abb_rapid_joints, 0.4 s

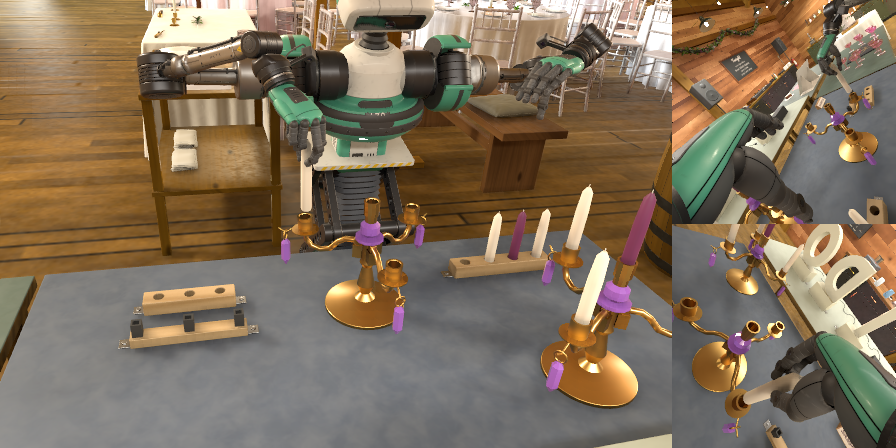R joints 113 84 -78 128 97 -71 14, 435 -232 322, 3 2 -100, 85 53 4, 11, tips 14 32 124, 25 56 126, 5 59 125, -10 42 56, -22 41 51. L joints 127 105 -89 124 141 -62 -40, 382 263 392, 25 -44 -87, -43 75 -50, 96, tips 15 12 123, 21 -106 124, 4 -106 125, -13 -107 122, -28 -104 102. Torso joints 207. Base. Camera 1386 -409 716, -85 21 -49, 22 97 4
T_ROB_R: MoveAbsJ [112.9,83.9,-78.3,127.6,97.2,-70.6,14.5], vmax, fine, tool0;
T_ROB_R: g_MoveTo 11.1;
T_ROB_R: Set_thumb [14.1,31.8,124.2];
T_ROB_R: Set_index [24.8,56.3,125.5];
T_ROB_R: Set_middle [5.5,59.4,125.2];
T_ROB_R: Set_ring [-9.9,42.2,56.1];
T_ROB_R: Set_little [-21.7,40.9,51.1];
T_ROB_L: MoveAbsJ [126.8,104.8,-89.4,123.6,141.0,-61.8,-39.8], vmax, fine, tool0;
T_ROB_L: g_MoveTo 96.0;
T_ROB_L: Set_thumb [15.1,12.0,123.1];
T_ROB_L: Set_index [21.1,-105.7,124.2];
T_ROB_L: Set_middle [4.0,-106.2,125.3];
T_ROB_L: Set_ring [-12.5,-106.9,121.5];
T_ROB_L: Set_little [-28.1,-104.4,102.2];
Set_torso [206.6];
Set_base [0.0,0.0,0.0];

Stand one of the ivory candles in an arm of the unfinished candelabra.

T_ROB_R: MoveAbsJ [112.1,84.8,-78.7,128.7,96.2,-69.7,14.4], vmax, fine, tool0;
T_ROB_R: g_MoveTo 0.0;
T_ROB_R: Set_thumb [19.5,57.8,114.2];
T_ROB_R: Set_index [20.8,41.3,119.5];
T_ROB_R: Set_middle [5.2,46.7,119.1];
T_ROB_R: Set_ring [-10.0,42.4,56.0];
T_ROB_R: Set_little [-21.7,41.9,51.1];
Set_base [0.0,-0.1,0.0];
